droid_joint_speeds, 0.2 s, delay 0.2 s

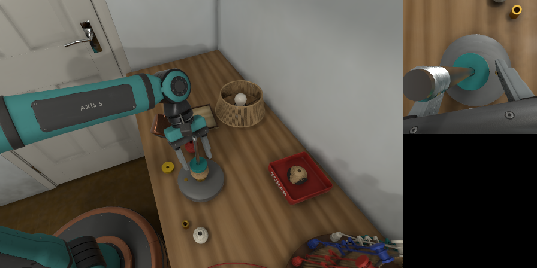R joints -33 -10 117 -28 80 -74, 507 166 920, 19 -43 -88, -92 -40 0, 68. Camera 518 -183 1441, 2 65 -76, 99 -12 -7

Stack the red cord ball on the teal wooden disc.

[-0.25, 0.11, -0.11, 0.04, 0.12, 0.21, 0.38]
